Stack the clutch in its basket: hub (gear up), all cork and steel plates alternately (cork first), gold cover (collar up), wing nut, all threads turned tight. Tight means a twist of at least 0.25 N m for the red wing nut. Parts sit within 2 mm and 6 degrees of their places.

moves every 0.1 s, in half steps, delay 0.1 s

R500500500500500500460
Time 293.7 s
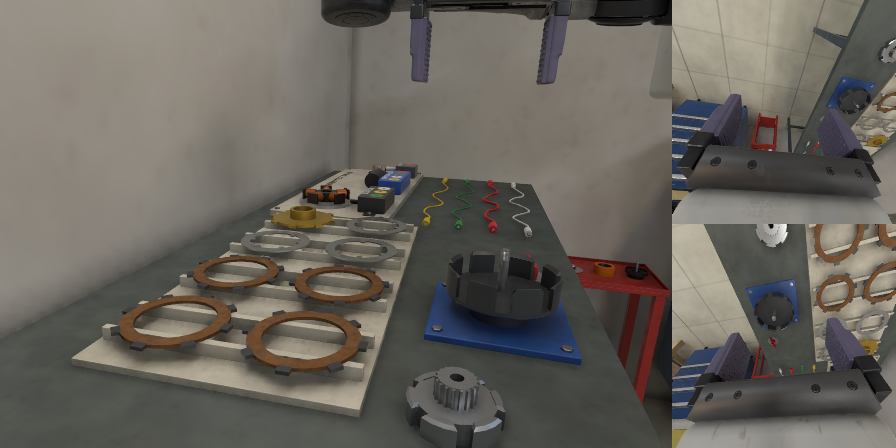C516 R532500360500600500404500529094e507466437 L615482322500600500404500529094e695449308

R499508494500500500460
R495520485500498500460
R493540471500494500500
R490556455500492500460
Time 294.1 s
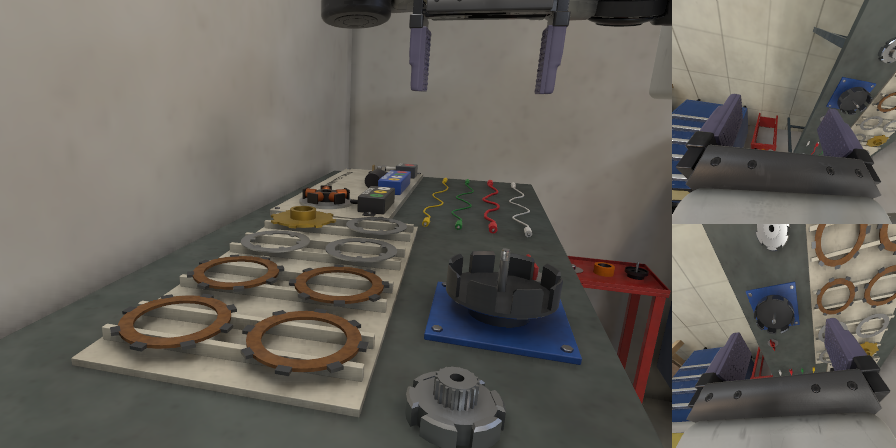C516 R531503358500600500404500528088e507467436 L615482322500600500404500529094e695449308

R488570445500492500467
R485576442500490500500
R485580442498490500500
R485582442498490500500
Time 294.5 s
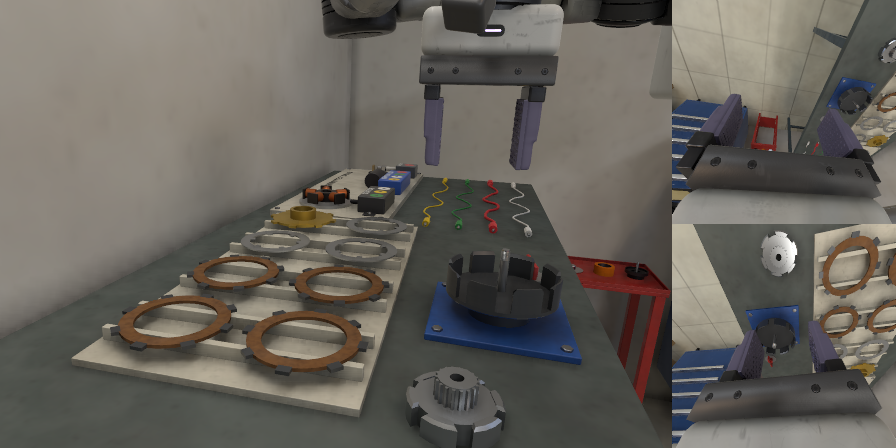C516 R528521345500600500402500520050e508474424 L615482322500600500404500529094e695449308

R488582447500492500500
R489584453500494502500
R492586465498494502500e512528463
R494584477
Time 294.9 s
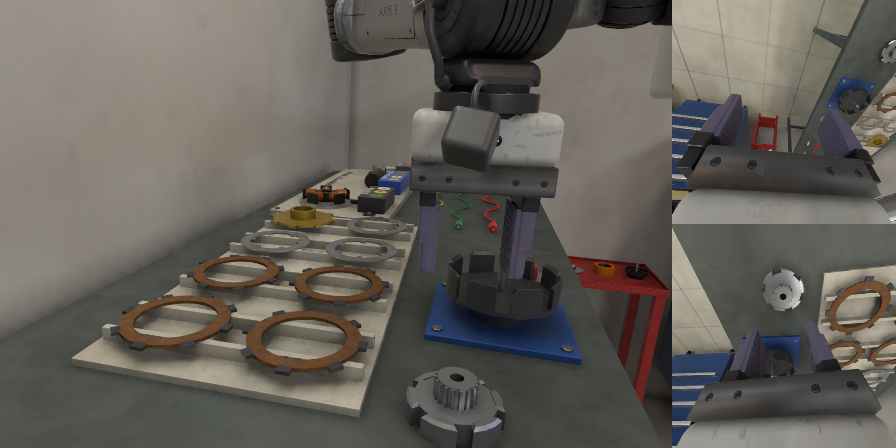C516 R526539335500600500401500515050e511481414 L615482322500600500404500529094e695449308

R496570487498498500500
R497554492
R499530496
hold
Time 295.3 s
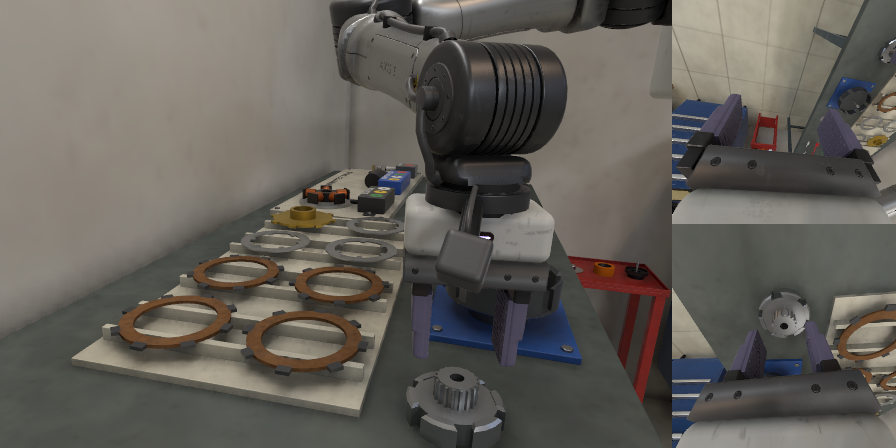C516 R525550333500600500401500514050e512485412 L615482322500600500404500529094e695449308

R500502500500500500500
hold
hold
R500508500
R498522500
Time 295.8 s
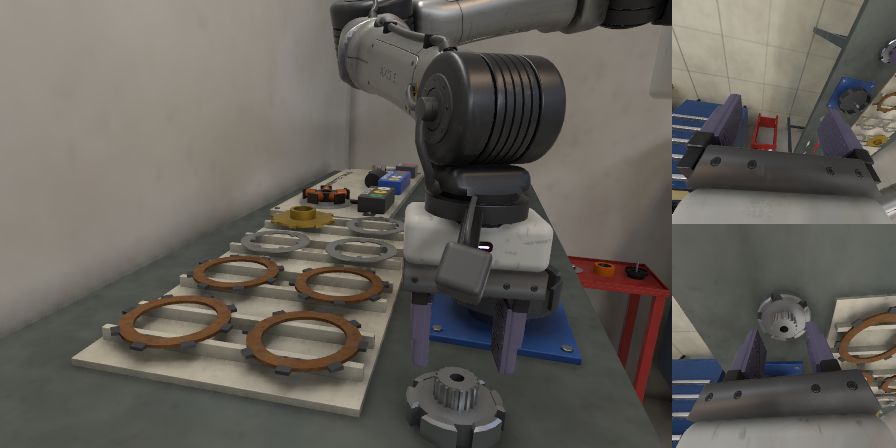C516 R525551333500600500401500514050e512486411 L615482322500600500404500529094e695449308

R498532500
R500534500500500500474
R502526500
R500514500
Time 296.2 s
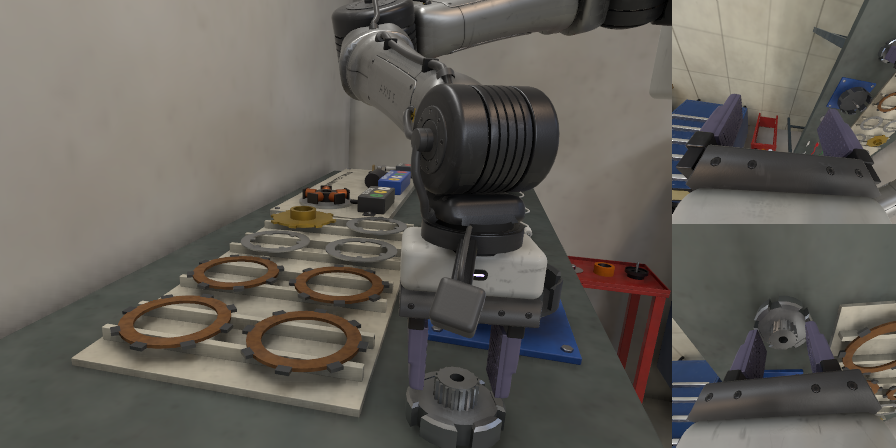C516 R525557333500600500401500514050e513488411 L615482322500600500404500529094e695449308

hold
hold
hold
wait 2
R500484500
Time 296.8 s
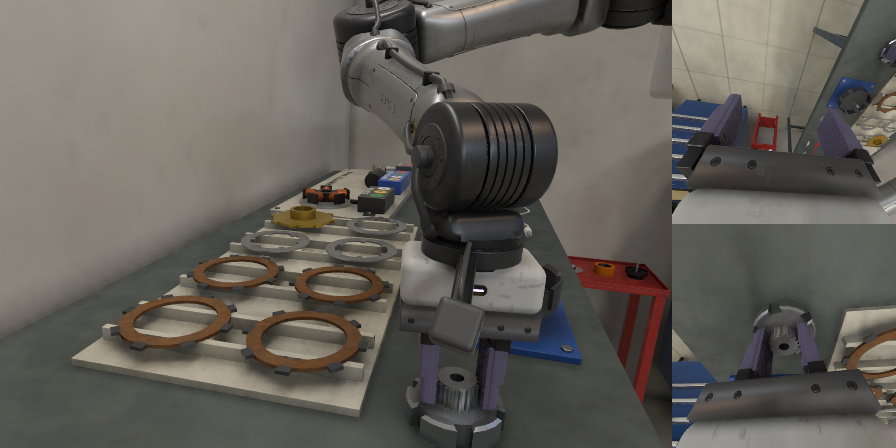C516 R525559333500600500401500514033e513489410 L615482322500600500404500529094e695449308

R500464500
R498434498
R498412500
R506404511500502500500
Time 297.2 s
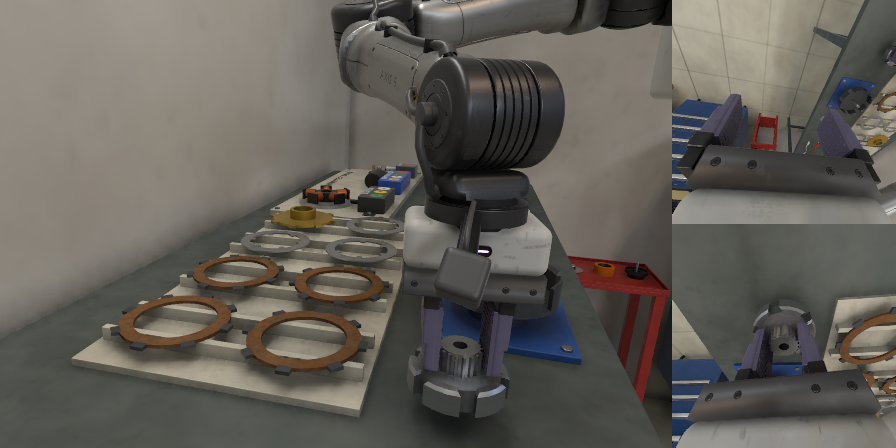C516 R525549333500600500401500514033e512487412 L616482322500600500404500529094e695449308

R515408528500504500500e485458529
R530432553500508500500
R540456574500514500500
R546480585500516498500
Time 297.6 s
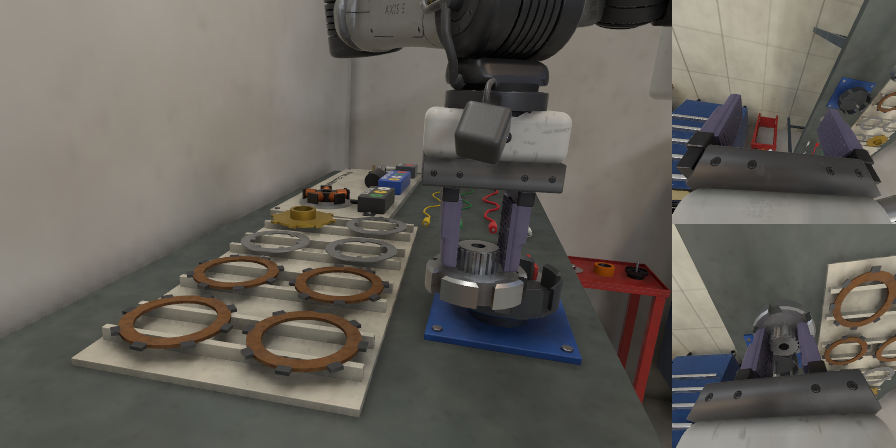C516 R530533342499600500402499519033e509479418 L615482322500600500404500529094e695449308

R547492589500514498500
R547498591502514500500
R549500589502516500500
R546504585500516498500
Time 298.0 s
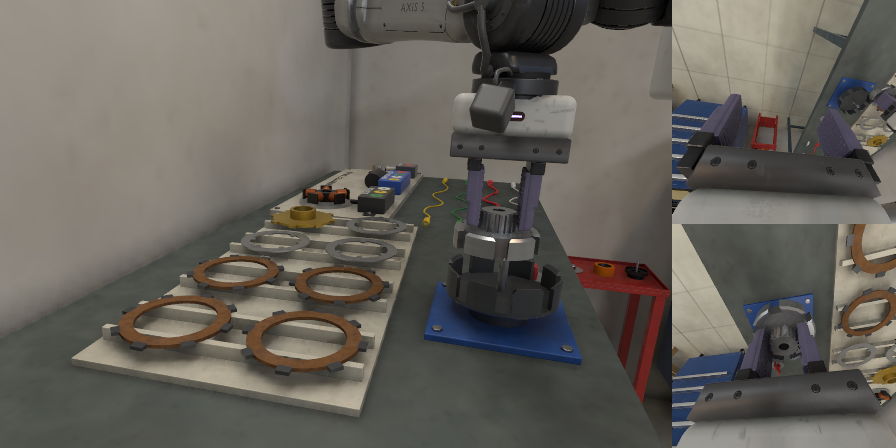C516 R541531363499600500405500531033e508474437 L615482322500600500404500529094e695449308

R540508576500514498500
R531512557502510500500
R518514533
R506510513500502500500
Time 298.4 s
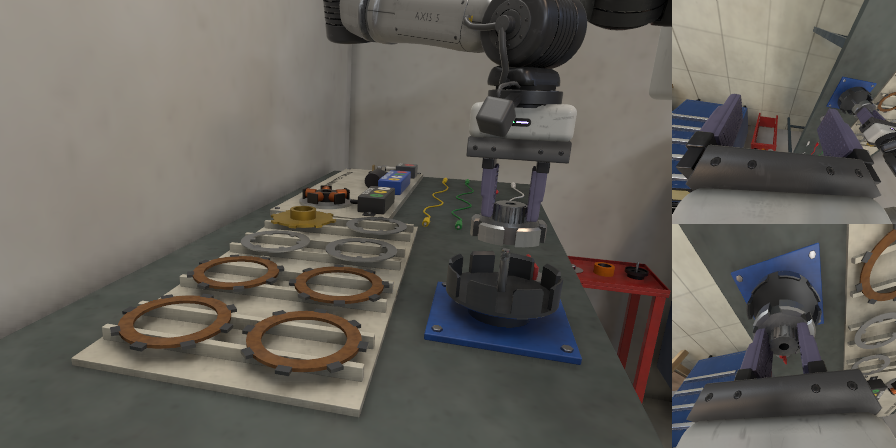C516 R548534375500600500408500538033e508471444 L616482323500600500404500529094e695449308

hold
R500498500
hold
hold
R500506498
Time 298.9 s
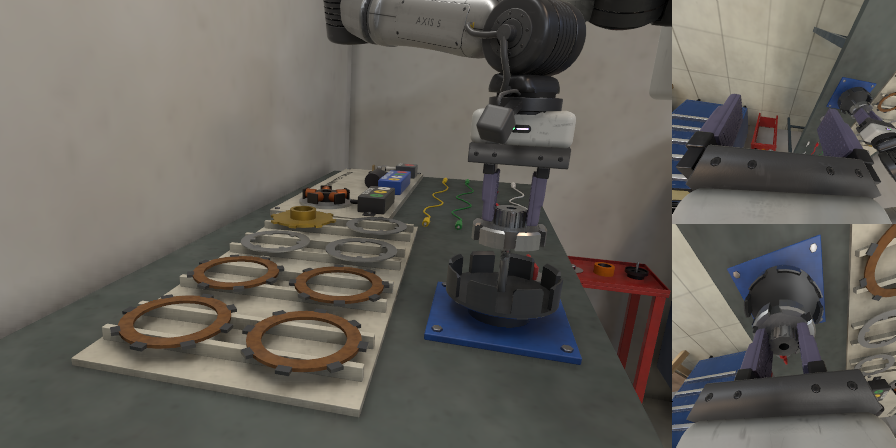C516 R549535376500600500408500539033e508471445 L616482322500600500404500529094e695449308

R500514498
R500518500
R498516500
R498508500
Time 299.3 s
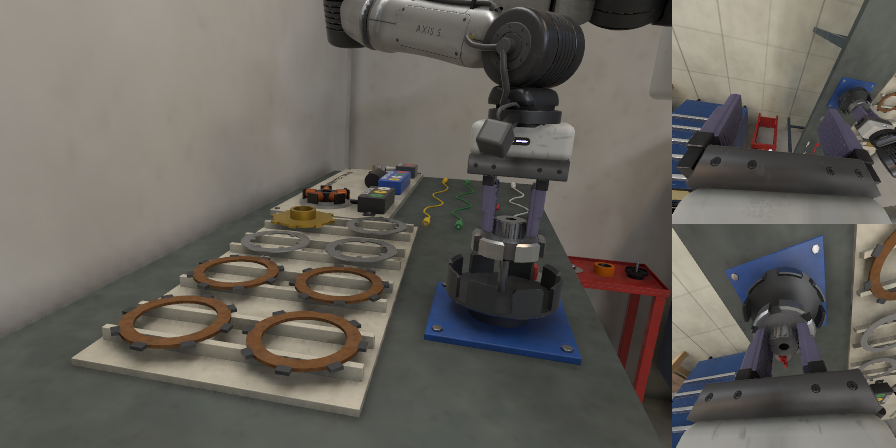C516 R548539376500600500408500538033e508473444 L616482322500600500404500529094e695449308

hold
hold
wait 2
R500514498
R500532498
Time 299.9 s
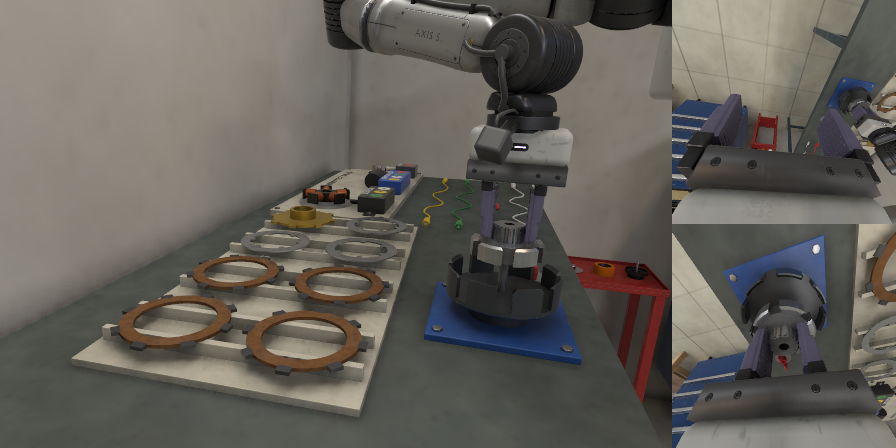C516 R548540376500600500408500539033e508473444 L616482322500600500404500529094e695449308

R500540500
R500538502
R500526500
R500516498500500500510
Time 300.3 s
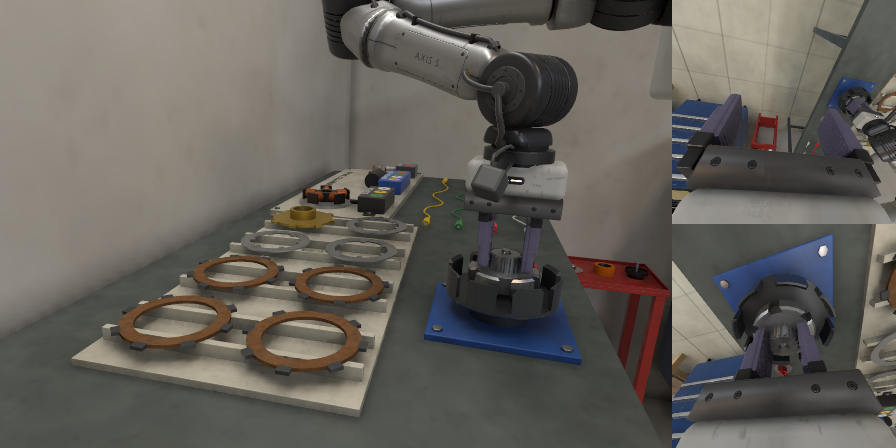C516 R548549376500600500408500539033e508476442 L616482322500600500404500529094e695449308

R500508500500500500509
hold
hold
hold
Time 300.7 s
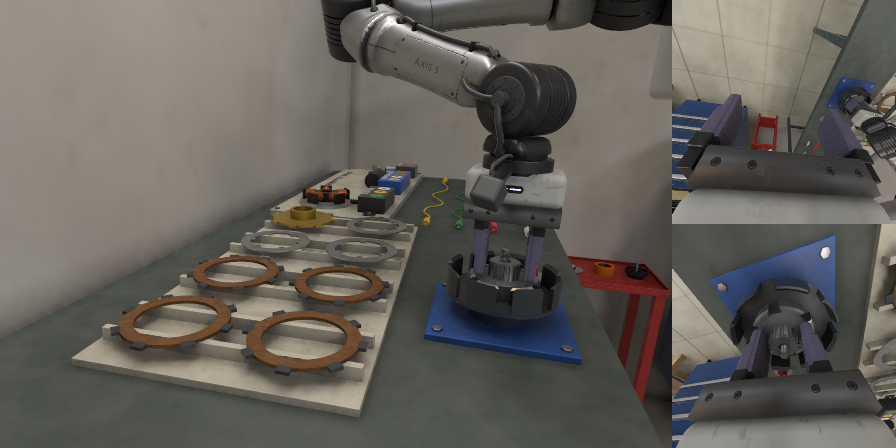C516 R548550376500600500408500539042e508477442 L615482322500600500404500529094e695449308

hold
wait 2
R500482500
R498464498
R487446496500496500500
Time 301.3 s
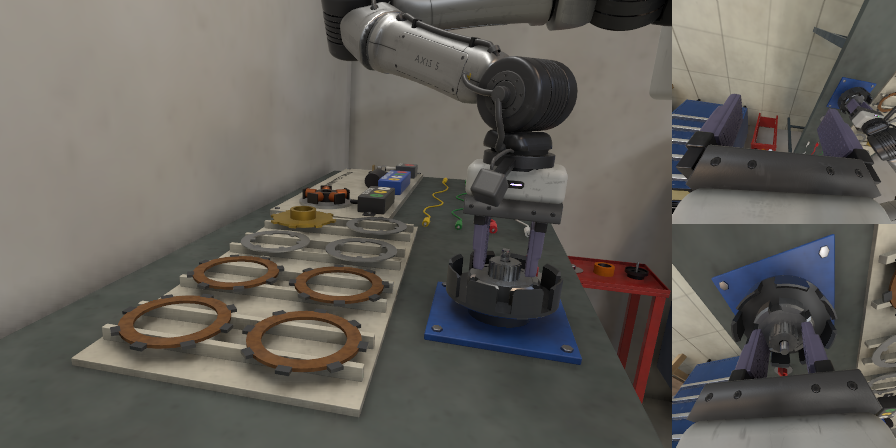C516 R548546376500600500408500538042e508475443 L615482322500600500404500529094e695449308

R474440489500490500500
R445460477500480500500
R421486466500470500500
R407502460500464500500
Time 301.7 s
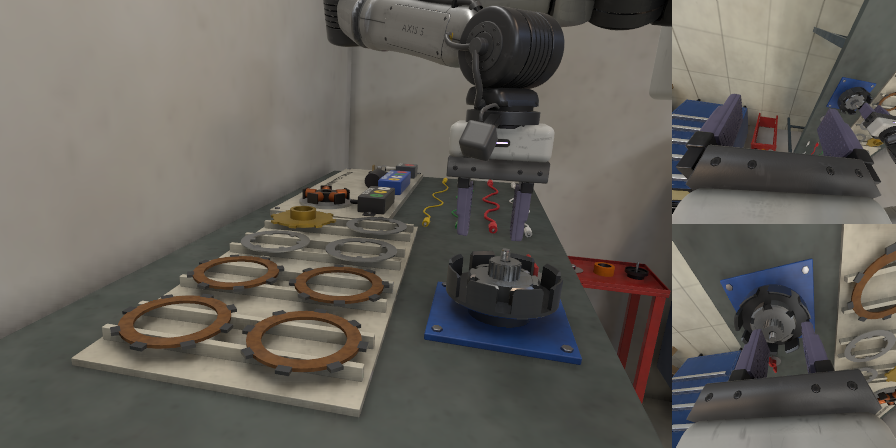C516 R540538372500600500404500528042e508472445 L615482322500600500404500529094e695449308

R405510458500462500500
R403514459500462500500e498502476
R403514459500464502500
R403514457500464502500
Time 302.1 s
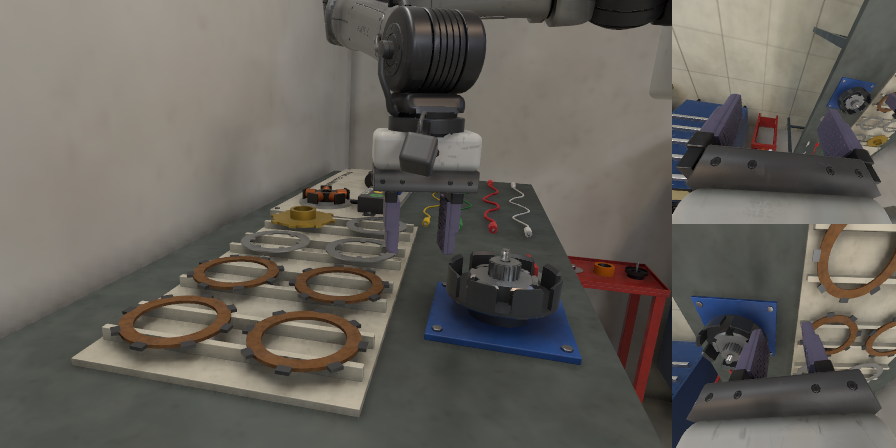C516 R519540364501600500400501501042e508472442 L615482322500600500404500529094e695449308

R405520458500464500500
R414528461498466500500
R423536467498468502500
R449540479500480502500
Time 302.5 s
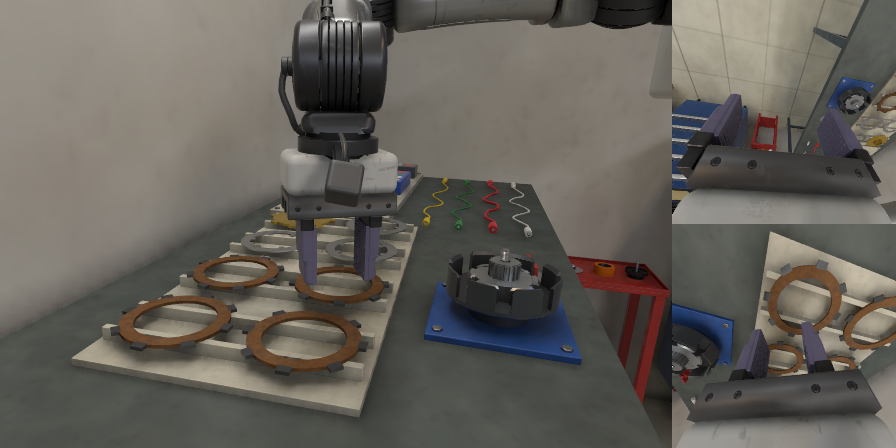C516 R500545355501600500403501475042e508475434 L615482322500600500404500529094e695449308

R475538488500490502500
R493526497
hold
hold
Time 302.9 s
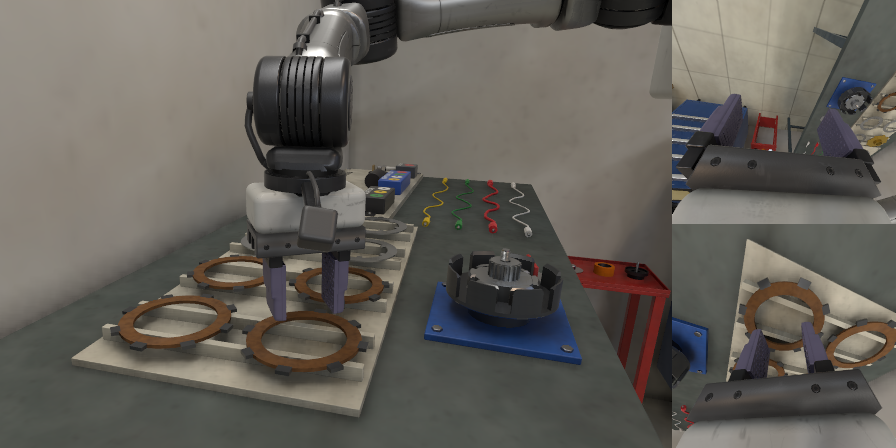C516 R495551353500600500405500468042e509479429 L616482322500600500404500529094e695449308

hold
R500516498
R500532498
R500538500
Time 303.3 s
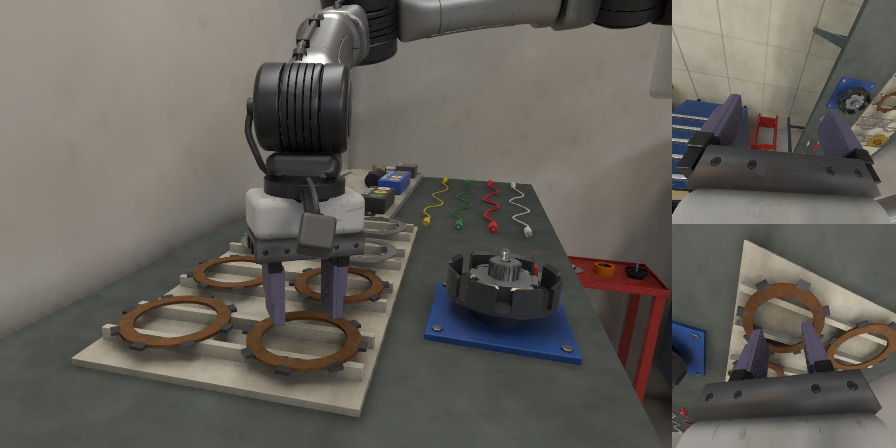C516 R494553353500600500405500468042e509480429 L615482322500600500404500529094e695449308

R500532500
R500520500
R500508500500500500517
hold
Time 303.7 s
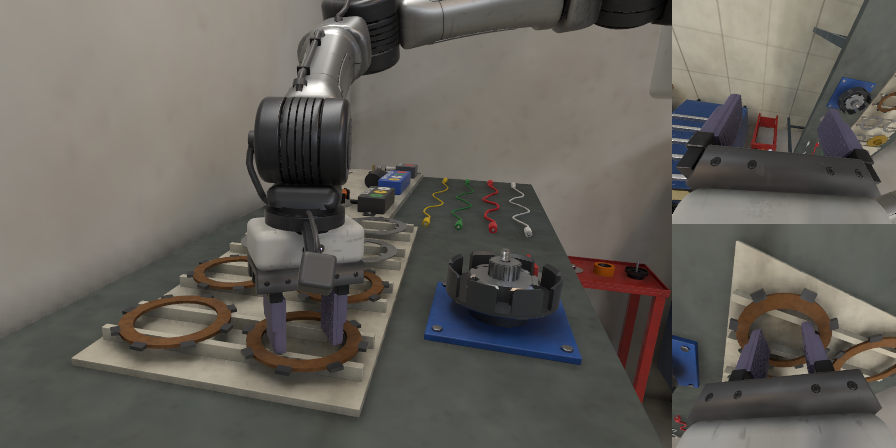C516 R494559353500600500405500468042e509482427 L615482322500600500404500529094e695449308

R500502500
hold
hold
hold
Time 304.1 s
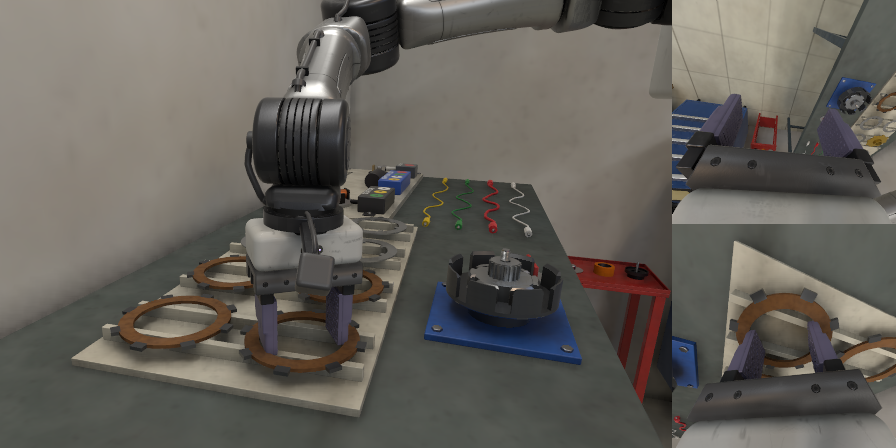C516 R494559353500600500405500468055e509482427 L615482322500600500404500529094e695449308

R502484502
R502464502
R502434502
R511416504
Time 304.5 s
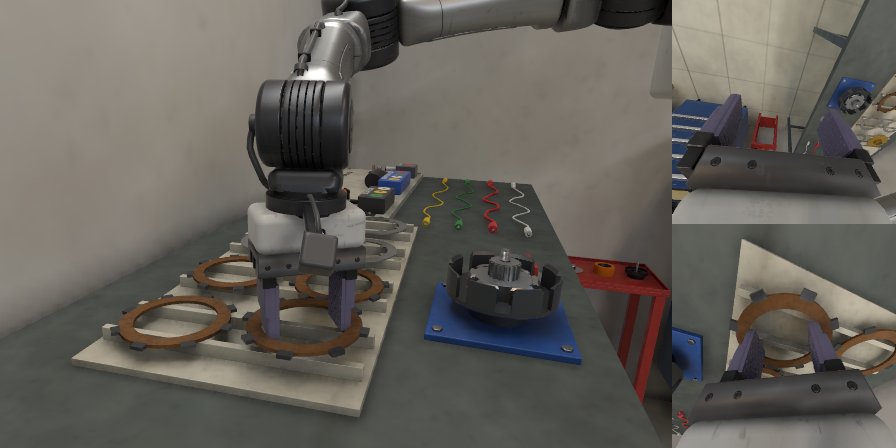C516 R495554353500600500405500468055e509481428 L616482322500600500404500529094e695449308

R535418516
R564436527500502500500
R586464537
R595486542500502498500
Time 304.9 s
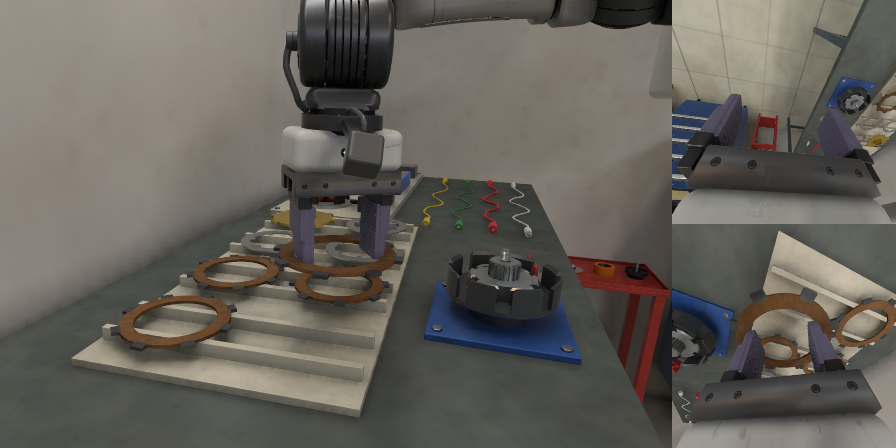C516 R504538357499600500405499469055e508475436 L615482322500600500404500529094e695449308

R599498541500502498500
R599500541502504498500
R599502543
R599504543500502500500
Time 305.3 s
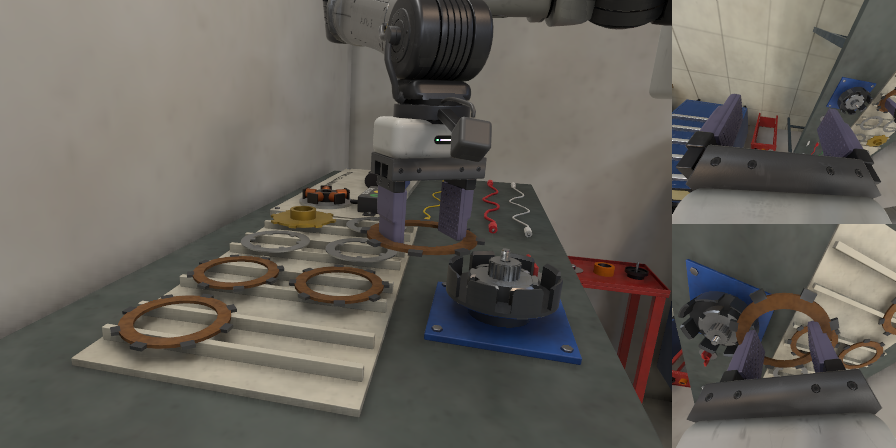C516 R525537366500600500404500471055e508472443 L615482322500600500404500529094e695449308

R595506540500502500500
R586508537
R564514527502502498500
R540518517
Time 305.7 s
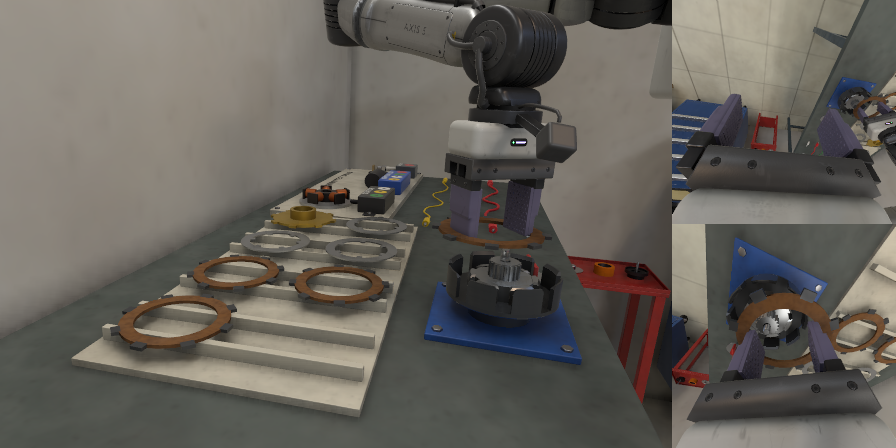C516 R545538374499600500404499472055e508472445 L615482322500600500404500529094e695449308

R518514507
hold
hold
hold
R502516500
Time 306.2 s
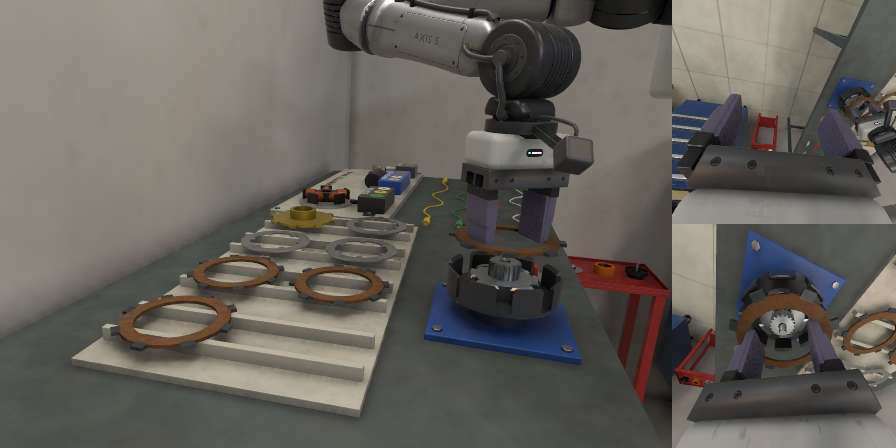C516 R548541376500600500404500473055e508473444 L615482322500600500404500529094e695449308

R504532499500502500500e498506490
R504540501e498504488
R500536500e500508490
R498526500
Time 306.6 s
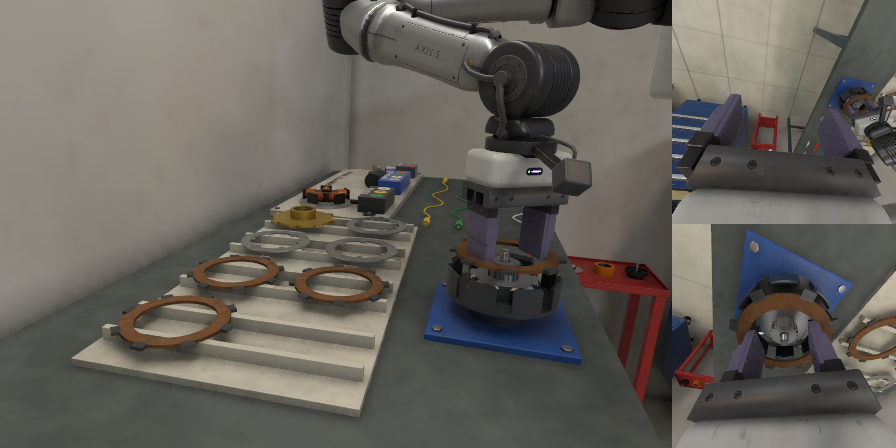C516 R549546376500600500404500473055e508474442 L616482322500600500404500529094e695449308

R500516500500500500490
R500508500498500500490
R500504500498500500490
R500500500500500500500
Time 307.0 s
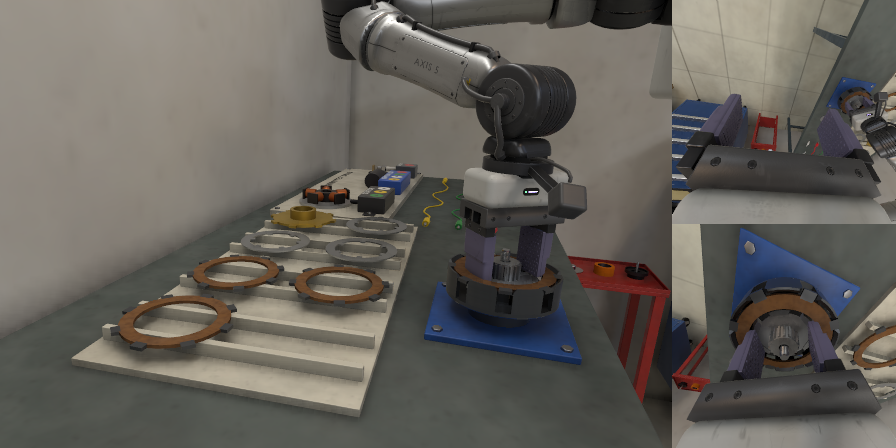C516 R549550376500600500404500474055e508476441 L615482322500600500404500529094e695449308

hold
hold
hold
hold
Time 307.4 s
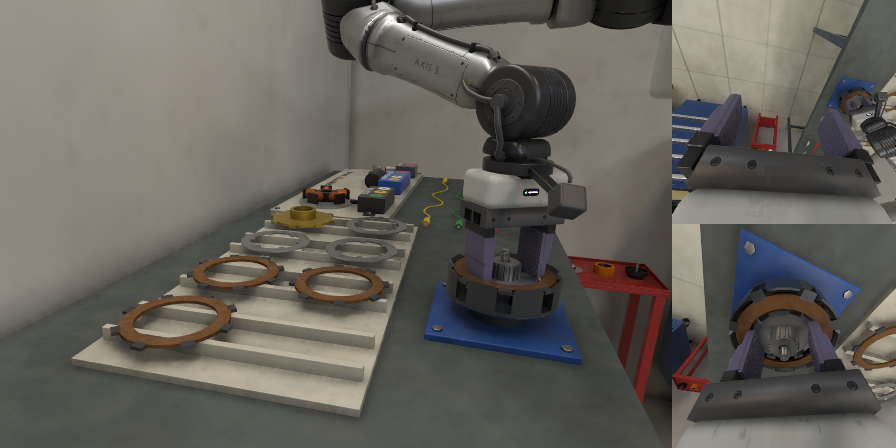C516 R549550376500600500404500474055e508476441 L615482322500600500404500529094e695449308

R500500500500500500492
hold
hold
R500484500
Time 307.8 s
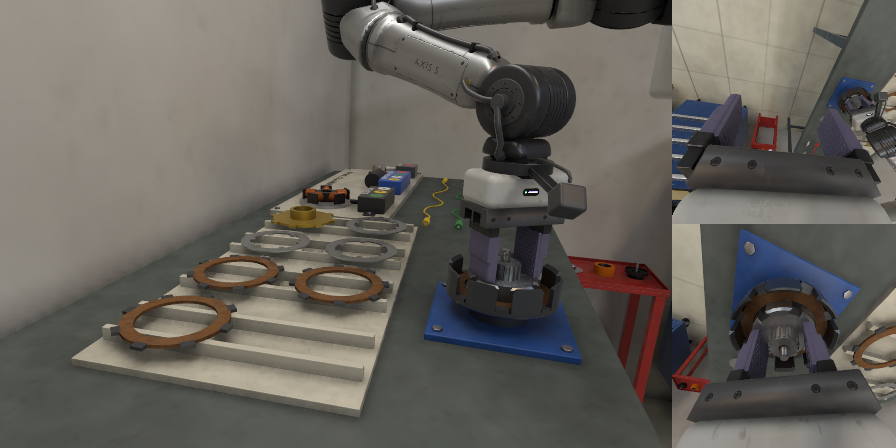C516 R549550376500600500404500474042e508476441 L615482322500600500404500529094e695449308

R498464502
R493446507
R483440519
R465458541500496500500
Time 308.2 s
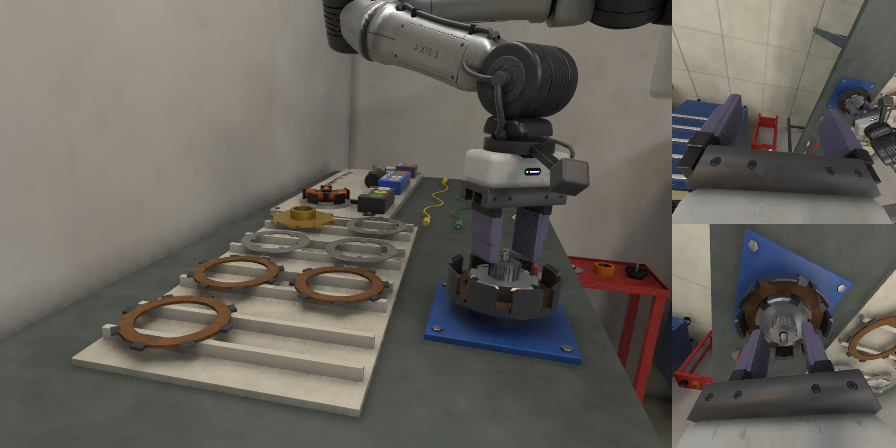C516 R548544376500600500404500474042e508473444 L615482322500600500404500529094e695449308

R447482565500494500500
R437502579500494500500
R433510581500492500500
R431514580500492500500
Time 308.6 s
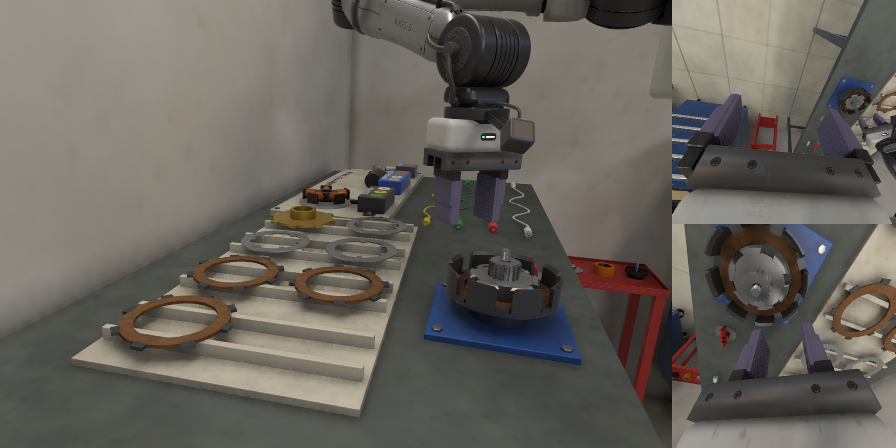C516 R538538389500600499404500470042e511462460 L615482322500600500404500529094e695449308

R431514580500494500500
R433514579500494500500e533460559
R433518579502494502500e530466552
R440528572500494500500e522474533
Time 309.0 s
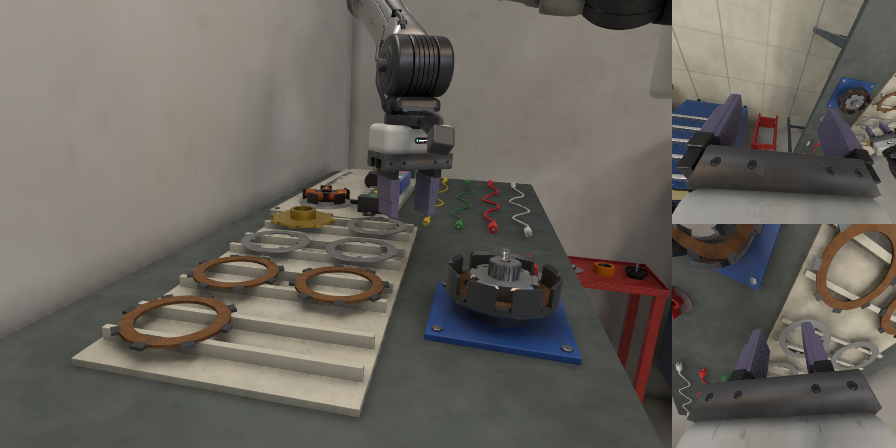C516 R521542408500600499406500465042e520450478 L615482322500600500404500529094e695449308

R446536563500494500500e513484518
R465538541
R483534519
R497522505
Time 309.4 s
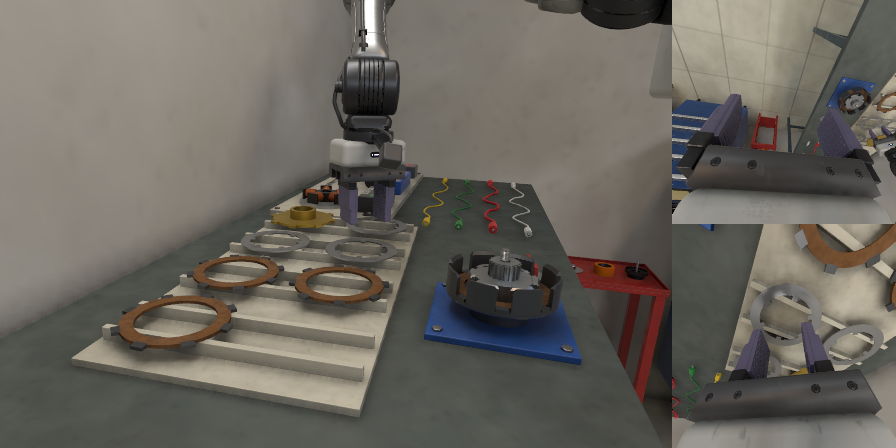C516 R512549420500600500408500462042e521449479 L615482322500600500404500529094e695449308

hold
hold
hold
R500516498
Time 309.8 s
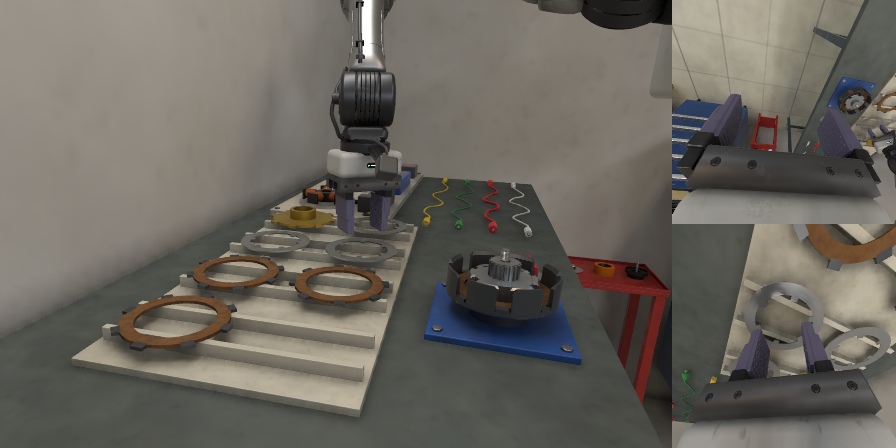C516 R511551420500600500408500462042e520449479 L615482322500600500404500529094e695449308

R500532498
R500536498
R500532500
R500520500
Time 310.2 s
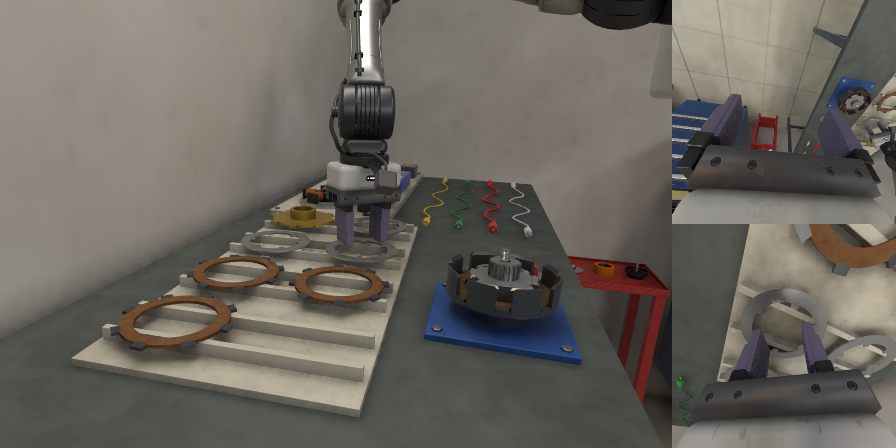C516 R511556420500600500408500462042e519451476 L615482322500600500404500529094e695449308

R500508500500498500512
R500502500
R500502500
hold
